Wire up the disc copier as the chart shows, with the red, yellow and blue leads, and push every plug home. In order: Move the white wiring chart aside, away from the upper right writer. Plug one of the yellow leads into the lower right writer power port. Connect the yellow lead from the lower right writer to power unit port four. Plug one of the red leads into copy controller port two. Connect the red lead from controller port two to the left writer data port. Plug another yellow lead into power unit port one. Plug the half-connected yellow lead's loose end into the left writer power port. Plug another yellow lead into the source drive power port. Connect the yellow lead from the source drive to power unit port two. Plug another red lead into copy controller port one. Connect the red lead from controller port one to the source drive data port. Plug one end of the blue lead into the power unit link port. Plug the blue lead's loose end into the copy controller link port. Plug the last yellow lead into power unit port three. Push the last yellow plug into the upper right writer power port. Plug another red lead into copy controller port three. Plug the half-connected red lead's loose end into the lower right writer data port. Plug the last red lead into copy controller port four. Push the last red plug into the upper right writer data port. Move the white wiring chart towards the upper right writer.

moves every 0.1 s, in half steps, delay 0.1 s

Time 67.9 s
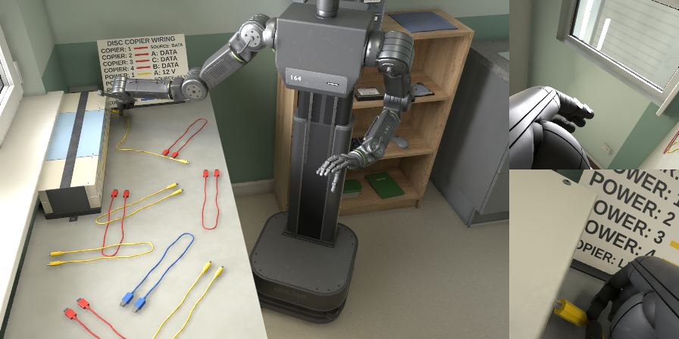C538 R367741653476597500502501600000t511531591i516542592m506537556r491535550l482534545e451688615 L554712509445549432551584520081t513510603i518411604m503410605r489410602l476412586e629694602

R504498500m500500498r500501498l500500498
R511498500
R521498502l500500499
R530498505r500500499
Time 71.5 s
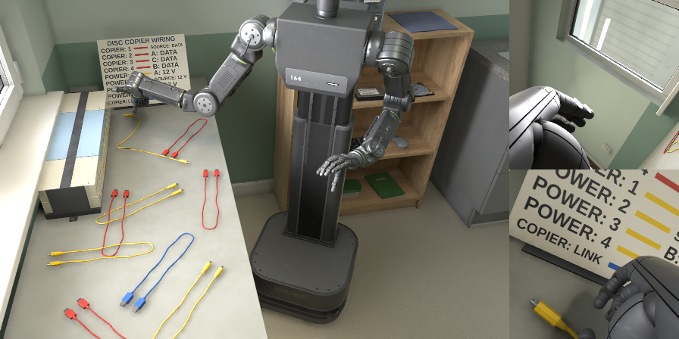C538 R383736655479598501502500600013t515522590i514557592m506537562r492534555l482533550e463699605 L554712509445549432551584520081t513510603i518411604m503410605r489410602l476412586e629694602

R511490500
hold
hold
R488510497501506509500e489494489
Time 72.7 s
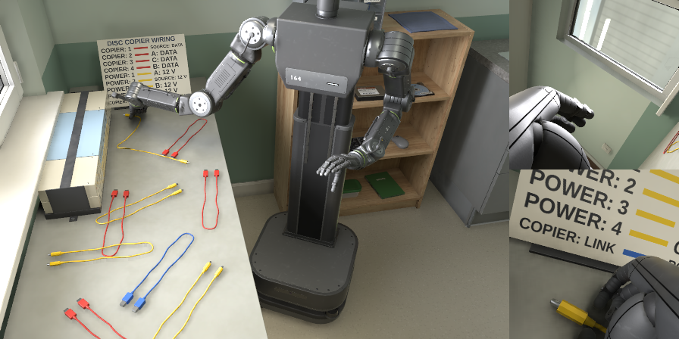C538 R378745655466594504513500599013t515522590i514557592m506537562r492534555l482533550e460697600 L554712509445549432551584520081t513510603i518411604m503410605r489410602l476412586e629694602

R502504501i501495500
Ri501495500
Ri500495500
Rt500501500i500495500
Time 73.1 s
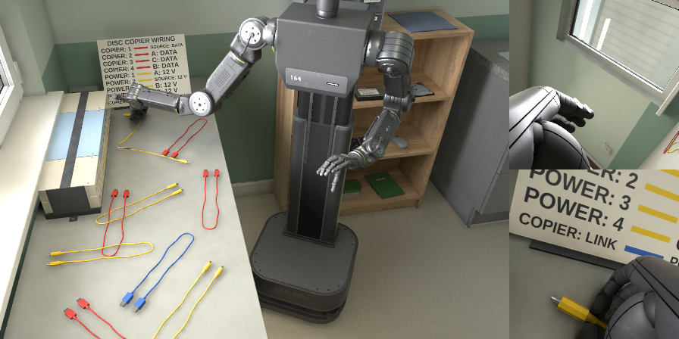C538 R378746655466594504513500599005t515526590i515551592m506537562r492534555l482533550e460697600 L554712509445549432551584520081t513510603i518411604m503410605r489410602l476412586e629694602

Rt500502500i500495500
Rt500503500i501495500
Rt500504500i501495500
Rt500504500
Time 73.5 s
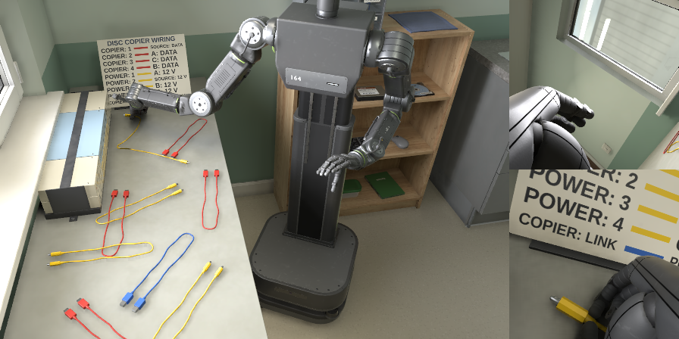C538 R378746655466594504513500599000t515529590i516545592m506537562r492534555l482533550e460697600 L554712509445549432551584520081t513510603i518411604m503410605r489410602l476412586e629694602

Rt500503499i500496498
Rt501511494i502490493m500500498r500500498l500500498
Rt502517490i503484488m500500497
R501492498i504485488r500500497l501500498
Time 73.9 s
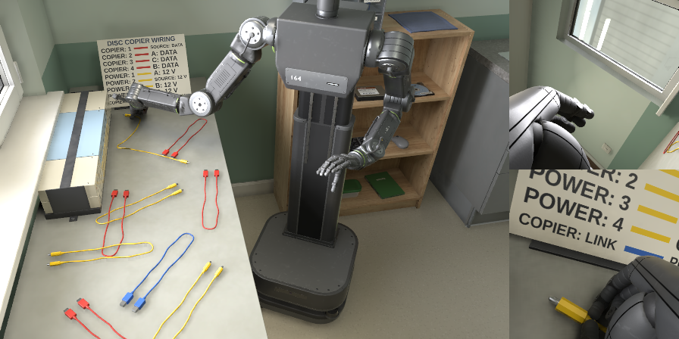C538 R378746655466594504513500599000t514530591i516543592m506537561r492534554l482533549e460697600 L554712509445549432551584520081t513510603i518411604m503410605r489410602l476412586e629694602

R501484498t503518489i504484488m500500497l501501498
R503476499r500500498
R502470501m500500497r500500498l500500498
R502464501i504484487r500500498l500500498
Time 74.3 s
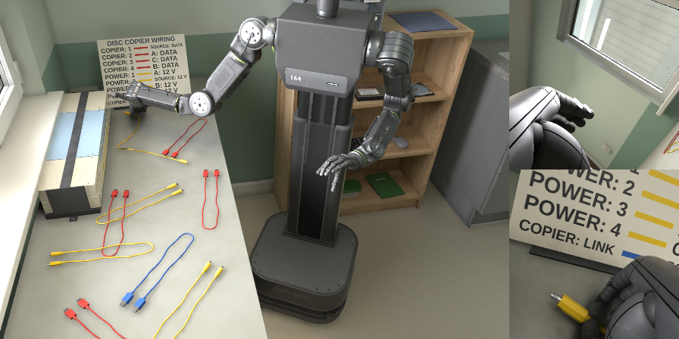C538 R378743655466594504513500599000t515530591i516543592m506537557r492534552l482534547e460697600 L554712509445549432551584520081t513510603i518411604m503410605r489410602l476412586e629694602

R500462500
R503472499m500500498r500500498l500500498
hold
hold
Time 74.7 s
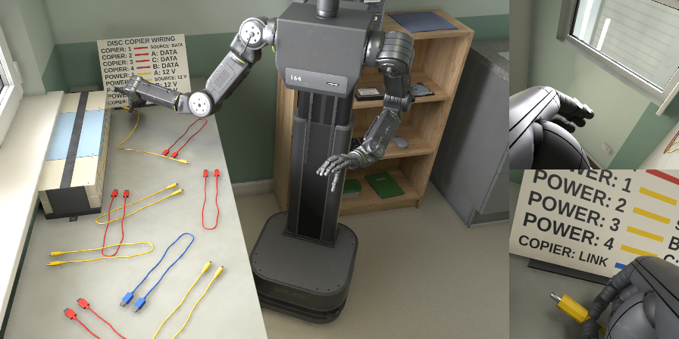C538 R378738655466594504513500599000t515530591i516543592m506537555r492534549l482534544e460697599 L554712509445549432551584520081t513510603i518411604m503410605r489410602l476412586e629694602

Rm500501498r500501498l500501499
hold
R502496501500498500500
R502486501501494498500
R501476498500488496500
R497472492500480494500r500501500
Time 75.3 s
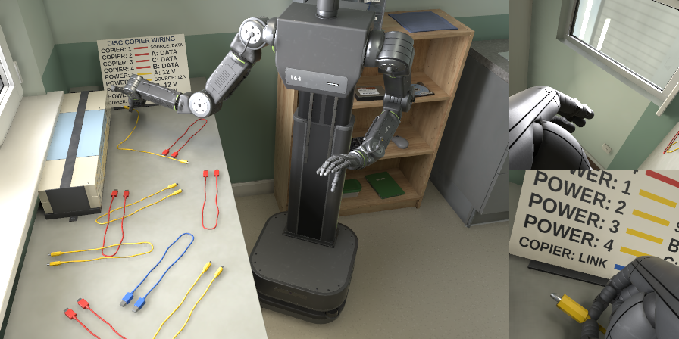C538 R378737655466594504511500599000t515530591i516543592m506538553r492535547l482535543e460697599 L554712509445549432551584520081t513510603i518411604m503410605r489410602l476412586e629694602

R491480486500474494500
R481502484501470492500
R471524486499470491500
R469530492498474493500
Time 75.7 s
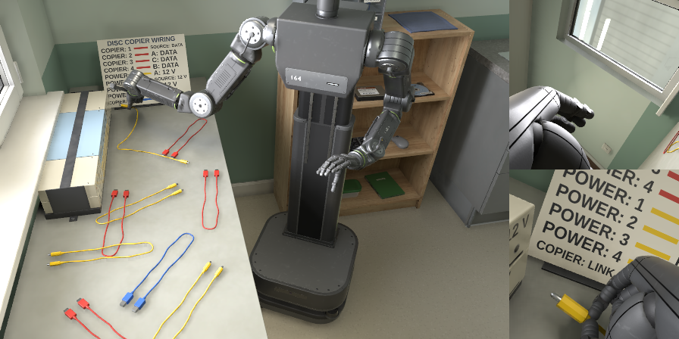C538 R376734653470596500496499600000t515531591i516543592m506538553r492535547l482535543e460697599 L554712509445549432551584520081t513510603i518411604m503410605r489410602l476412586e629694602

R474524494500480496500
R486514497
R494504498500494500500
hold
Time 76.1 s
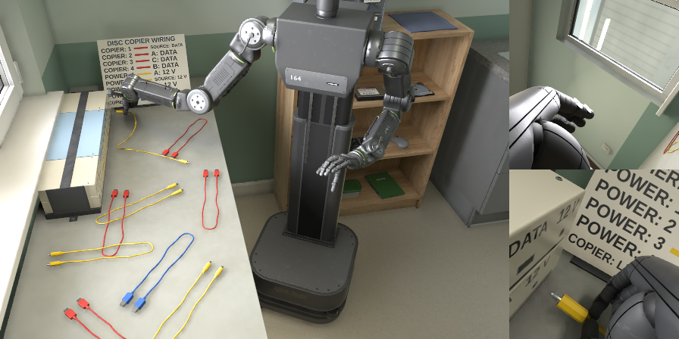C538 R371739651475597496483500599000t515531591i516543592m506538553r492536547l482535543e458696603 L554712509445549432551584520081t513510603i518411604m503410605r489410602l476412586e629694602

hold
hold
R494498498
R486496497
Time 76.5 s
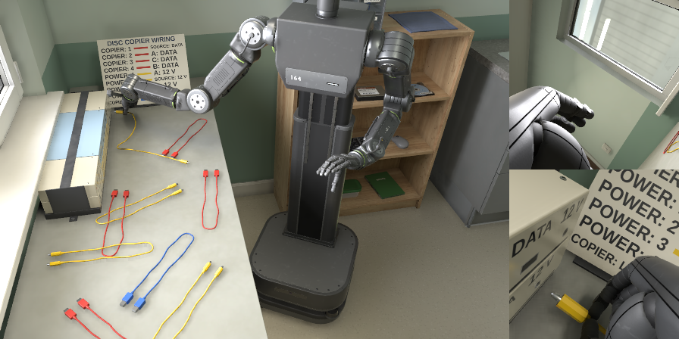C538 R371739651475597495482500598000t515531591i516543592m506538553r492536547l482535543e457696603 L554712509445549432551584520081t513510603i518411604m503410605r489410602l476412586e629694602

R484496496
R486496497
R490498498
R494498498
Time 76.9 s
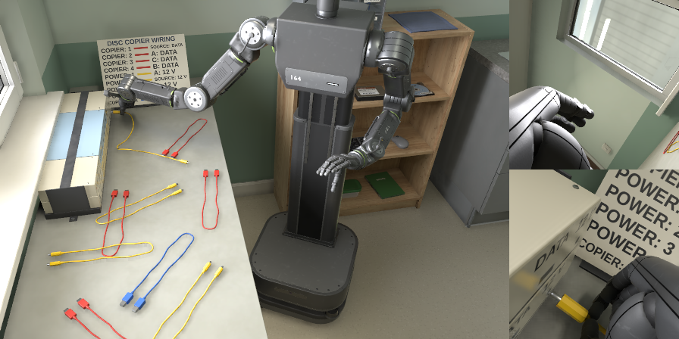C538 R368739651475597495482500598000t515531591i516543592m506538553r492536547l482535543e455694603 L554712509445549432551584520081t513510603i518411604m503410605r489410602l476412586e629694602

R494498498
R494496498
hold
hold
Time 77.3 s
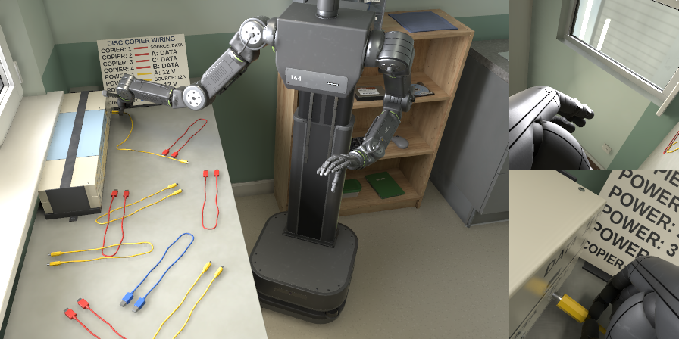C538 R367739651475597495482500598000t515531591i516543592m506538553r492536547l482535543e454693604 L554712509445549432551584520081t513510603i518411604m503410605r489410602l476412586e629694602

hold
R498496499
R497492497
R497490497
R497488497
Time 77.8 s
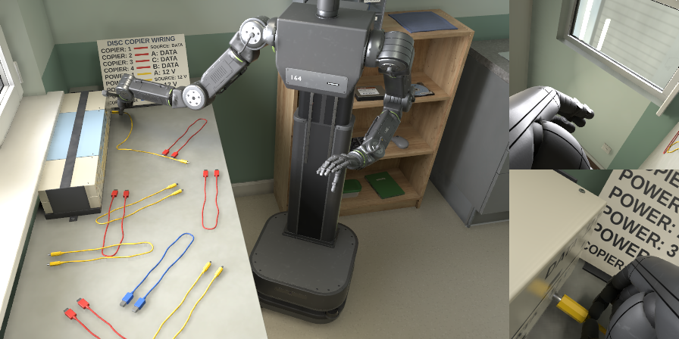C538 R367739651475597495482500598000t515531591i516543592m506538553r492536547l482535543e454692604 L554712509445549432551584520081t513510603i518411604m503410605r489410602l476412586e629694602

R497488497
R495488496
R495490496
R493492495
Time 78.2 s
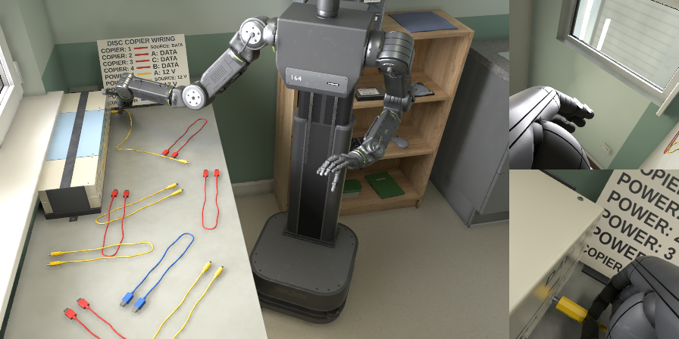C538 R366737650475597495482500598000t515531591i516543592m506538553r492536547l482535543e454692604 L554712509445549432551584520081t513510603i518411604m503410605r489410602l476412586e629694602

R491494496
R489496496
R487498495
R485498494
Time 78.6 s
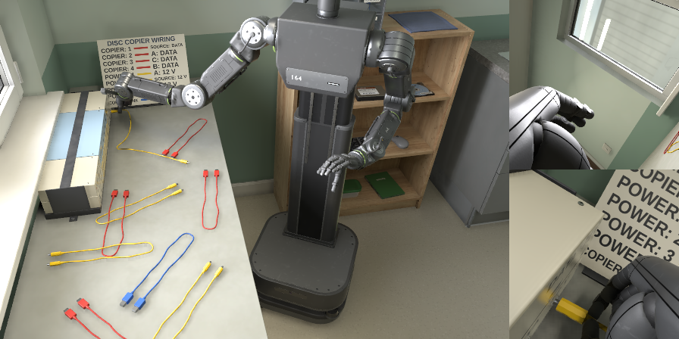C538 R366736650475597495482500598000t514531591i516544592m506538553r492536547l482535543e453692604 L555712509445549432550584520081t513510603i518411604m503410605r489410602l476412586e629694602

R483498495
R481498495
R479498494
R494504498500500500500
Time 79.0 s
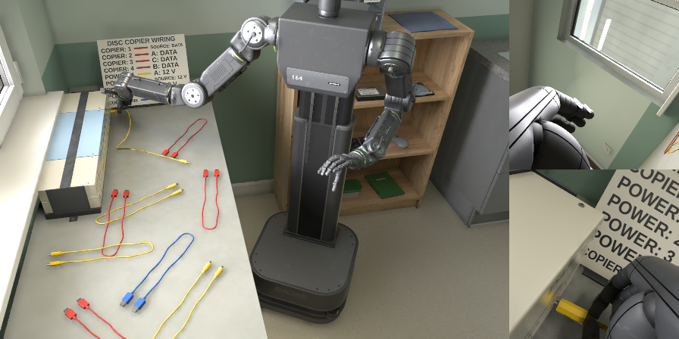C538 R366736650475597495482500598000t514531591i516544592m506538553r492536547l482535543e452691604 L555712509445549432550584520081t513510603i518411604m503410605r489410602l476412586e629694602

R495502496
R495502496
hold
hold
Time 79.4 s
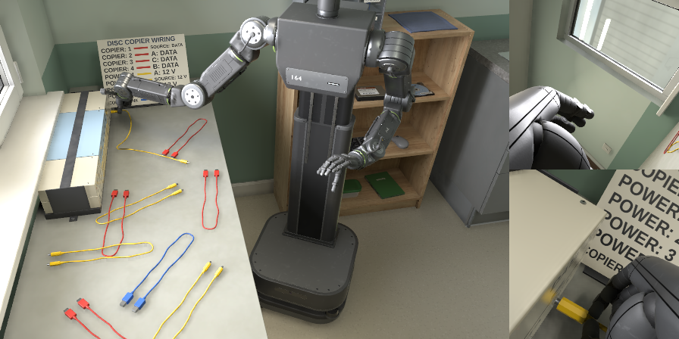C538 R366737650475597495483500598000t514531591i516544592m506538553r492536547l482535543e453691604 L555712509445549432550584520081t513510603i518411604m503410605r489410602l476412586e629694602

hold
hold
R495494496
R498494495
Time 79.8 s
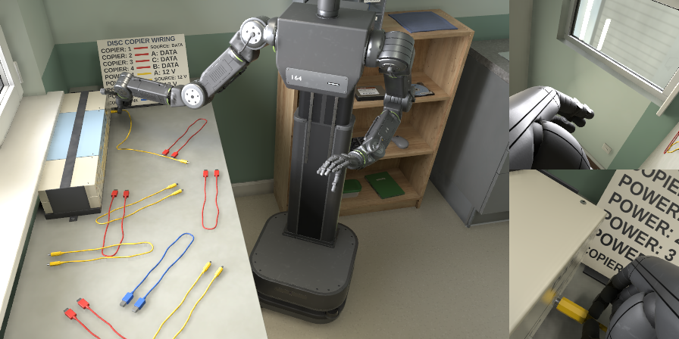C538 R366737650475597495483500598000t514531591i516544592m506538553r492536547l482535543e453691604 L555712509445549432550584520081t513510603i518411604m503410605r489410602l476412586e629694602

hold
R500496496
hold
hold
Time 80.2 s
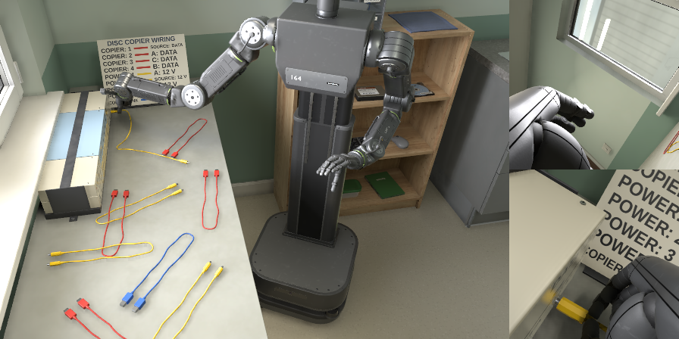C538 R366737650475597495483500598000t514531591i516544592m506538553r492536547l482535543e453692603 L554712509445549432551584520081t513510603i518411604m503410605r489410602l476412586e629694602

R498496495
R494496493
R491494494
R489494496
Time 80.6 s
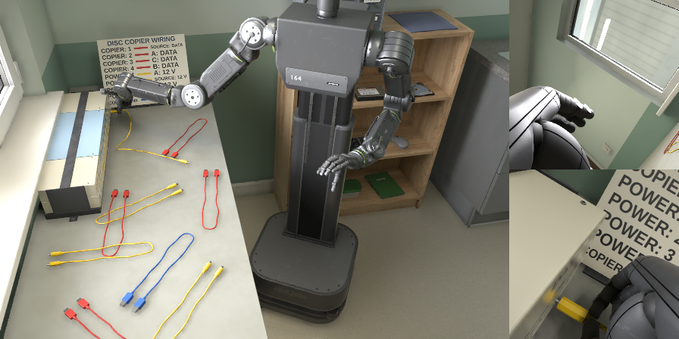C538 R366737650475597495483500598000t514531591i516544592m506538553r492536547l482535543e453692603 L555712509445549432550584520081t513510603i518411604m503410605r489410602l476412586e629694602

R488494498
R486496497
R486498497
R485500494
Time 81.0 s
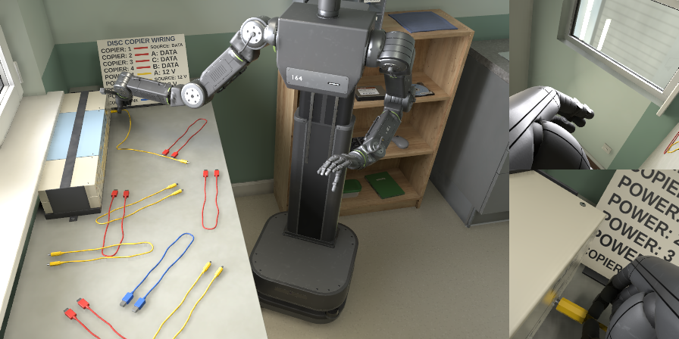C538 R366736650476597495483501599000t514531591i516544592m506538553r492536547l482535543e452691604 L555712509445549432550584520081t513510603i518411604m503410605r489410602l476412586e629694602

R483500493
R481498493
R496504499500500500500
hold
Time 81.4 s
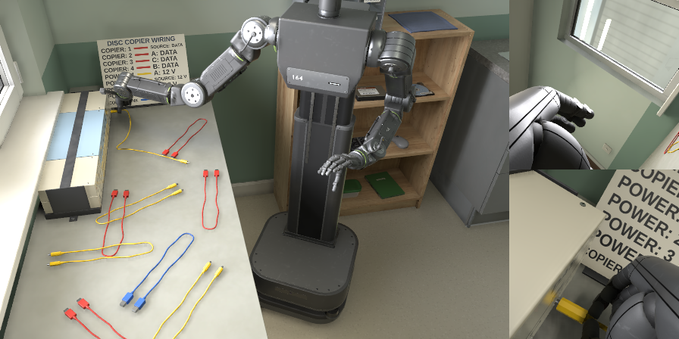C538 R366736650475597495483500599000t514531591i516544592m506538553r492536547l482535543e452691604 L555712509445549432550584520081t513510603i518411604m503410605r489410602l476412586e629694602

hold
hold
hold
hold
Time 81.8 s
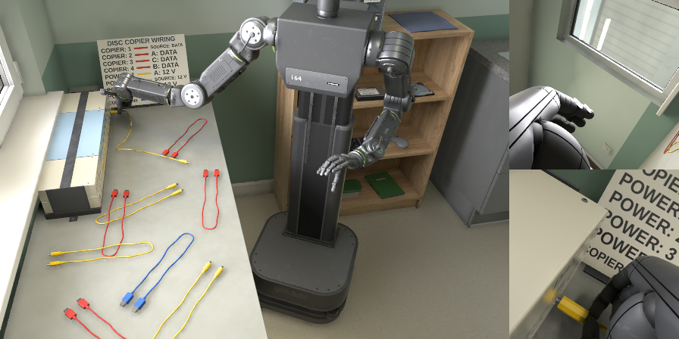C538 R366737650476597495483501599000t514531591i516544592m506538553r492536547l482535543e452691604 L555712509445549432550584520081t513510603i518411604m503410605r489410602l476412586e629694602

hold
R495496496
R497496497
R499494497
hold
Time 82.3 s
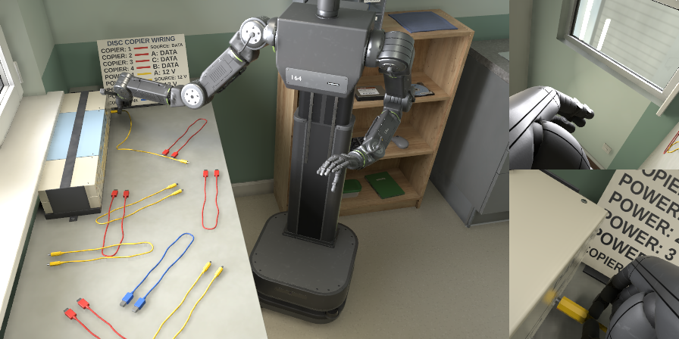C538 R366737650476597495483501599000t514531591i516544592m506538553r492536547l482535543e452691604 L554712509445549432550584520081t513510603i518411604m503410605r489410602l476412586e629694602

R501494498
hold
R498496495
R494496493
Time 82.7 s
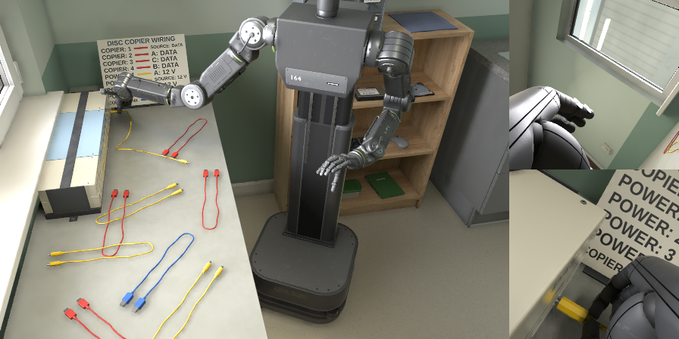C538 R366737650476597495483501599000t514531591i516544592m506538553r492536547l482535543e453692604 L554712509445549432551584520081t513510603i518411604m503410605r489410602l476412586e629694602

R491494494
R489494496
R488494498
R486496499
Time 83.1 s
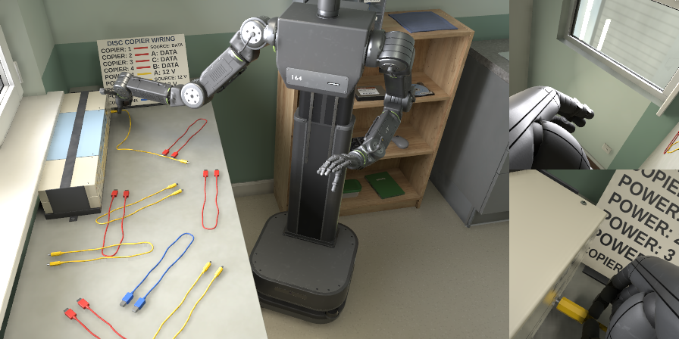C538 R366737650476597495483501599000t514531591i516544592m506538553r492536547l482535543e452691604 L555712509445549432550584520081t513510603i518411604m503410605r489410602l476412586e629694602

R484500498
R483500495
R483500493
R485498494
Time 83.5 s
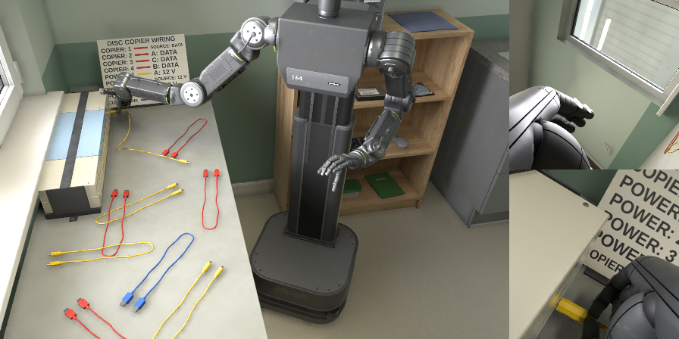C538 R365737650476597495483501599000t514531591i516544592m506538553r492536547l482535543e451690604 L555712509445549432550584520081t513510603i518411604m503410605r489410602l476412586e629694602

R488494493
hold
hold
R493496497t503517489
R498496499500500500500t502511493i502490491m500499502r500500501l500500501
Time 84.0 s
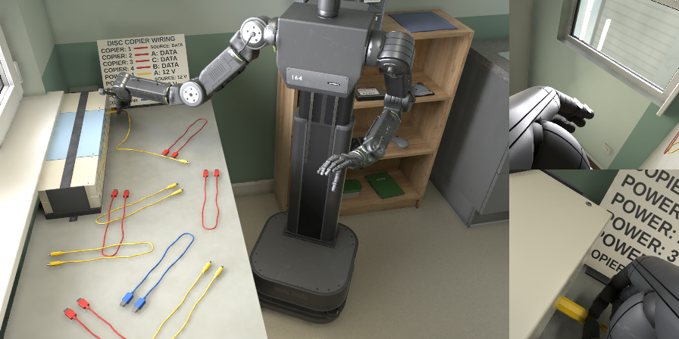C538 R365737650476597495483501599000t514531591i516544593m506538553r492536547l482535543e451690604 L555711509445549432550584520081t513510603i518411604m503410605r489410602l476412586e629694602

R499498497t501499499i500504497m499500505r500499503l500499503
R499496497t500491501i498512499m499498507r500498506l501498506
R499494497t500488502i498513500m500500505r500499504
R503492499i498512501m500501503
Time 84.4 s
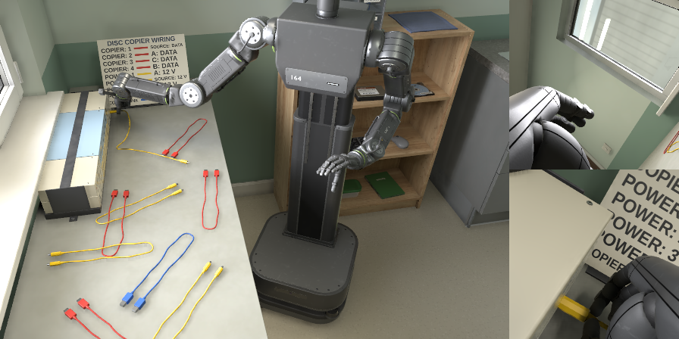C538 R365737650476597495483501599000t514530590i516548590m505537557r492534551l482533546e451690604 L554712509445549432551584520081t513510603i518411604m503410605r489410602l476412586e629694603

R510482502t500496499i499504500m500500503r500500502
R514470501500498500500t500500499l500500501
R521466495502488501500i500498500
R528466489502476501500r500500501
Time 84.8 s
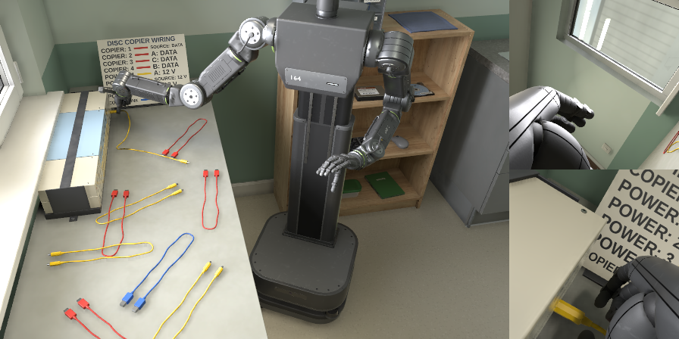C538 R366734650476597495483501598015t514521591i514559591m505537562r492534554l482533549e452691603 L554712509445549432551584520081t513510603i518411604m503410605r489410602l476412586e629694602

R534472479502464501500
R539476472500458500500
R541482467501456498500
R541486462501456498500
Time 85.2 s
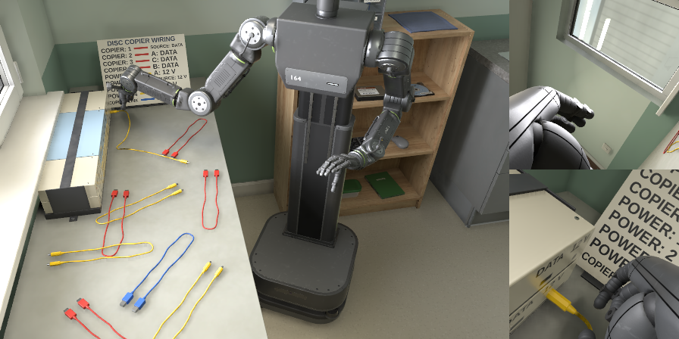C538 R371729647477597491464500593013t514521591i514557592m505536562r492534555l482533550e460697601 L554712509445549432551584520081t513510603i518411604m503410605r489410602l476412586e629694602

R539490460500456500500
R539490460500456500500
R539492460500456500500
R539494460500456500500
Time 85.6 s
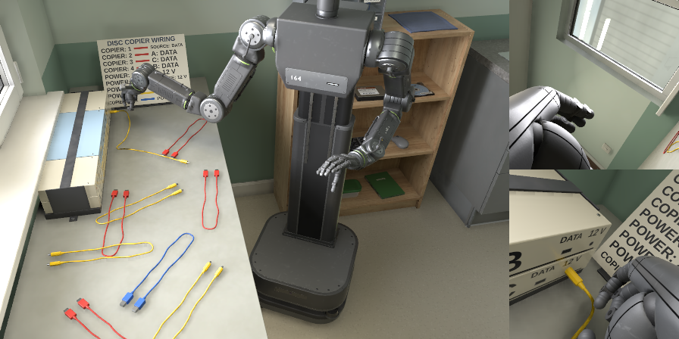C538 R378727639481597486440499580013t514521591i514557592m505536562r492534555l482533550e470703601 L554712509445549432551584520081t513510603i518411604m503410605r489410602l476412586e629694602

R538494457500456500500
R538496457500456500500
R538496457500454500500
R538498457498454499500
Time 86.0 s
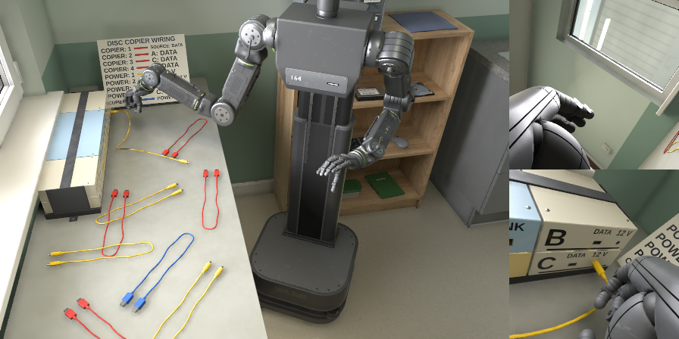C538 R385726632485597482420499560013t514521591i514557592m505536562r492534555l482533550e478707603 L554712509445549432551584520081t513510603i518411604m503410605r489410602l476412586e629694602

R538498457498456499500
R536498456500456500500
R537498454500456500500e541504548
R537498454501456498500e544498573
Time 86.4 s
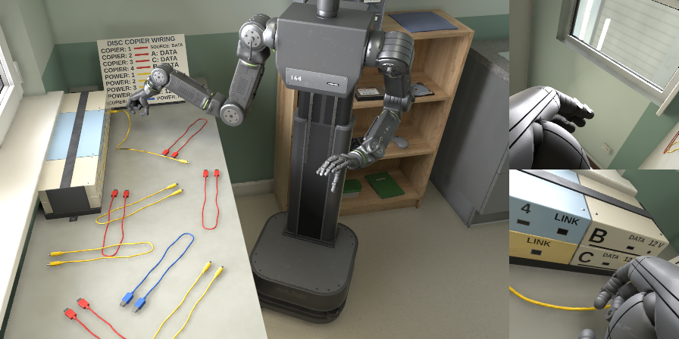C538 R392726624490597479407498536013t514521591i514557592m505536562r492534555l482533550e486709606 L554712509445549432551584520081t513510603i518411604m503410605r489410602l476412586e629694602

R538502457499456497500e544490590
R538502457498456499500e539482593
R536502456498454499500e533474592
R537502454498454499500e525468591
